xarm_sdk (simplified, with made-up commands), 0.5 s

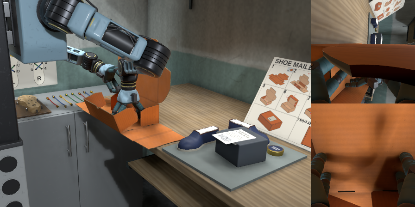R 359 -65 884, 0 0 -100, 100 4 0, 112, tips 19 -66 131, 19 66 131, -19 66 131, -19 -66 131. L 423 90 993, 32 -88 -34, 4 -34 94, 54, tips 19 36 131, 19 -35 131, -19 -34 131, -19 36 131. Base. Camera -276 -1204 1376, 53 79 -31, 83 -55 1
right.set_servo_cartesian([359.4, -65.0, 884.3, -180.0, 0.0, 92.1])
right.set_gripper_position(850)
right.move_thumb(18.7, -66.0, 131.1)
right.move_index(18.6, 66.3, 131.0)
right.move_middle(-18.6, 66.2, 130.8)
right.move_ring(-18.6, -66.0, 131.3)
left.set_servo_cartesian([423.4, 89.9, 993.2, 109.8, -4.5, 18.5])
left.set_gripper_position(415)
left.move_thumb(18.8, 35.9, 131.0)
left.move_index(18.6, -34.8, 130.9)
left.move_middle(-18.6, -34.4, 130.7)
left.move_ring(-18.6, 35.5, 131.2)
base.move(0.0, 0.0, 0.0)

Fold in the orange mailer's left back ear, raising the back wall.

right.set_servo_cartesian([359.9, -65.7, 875.5, -179.7, 0.1, 91.3])
right.set_gripper_position(771)
right.move_thumb(19.6, -62.0, 132.8)
right.move_index(18.6, 64.8, 131.7)
right.move_middle(-18.6, 61.3, 132.3)
right.move_ring(-18.6, -60.0, 133.8)
left.set_servo_cartesian([420.1, 86.2, 983.2, 109.0, -4.4, 18.6])
left.set_gripper_position(441)
left.move_thumb(18.8, 36.0, 131.0)
left.move_index(18.6, -37.7, 130.7)
left.move_middle(-18.6, -43.8, 131.5)
left.move_ring(-18.6, 35.8, 131.2)
base.move(0.1, 0.0, 0.0)
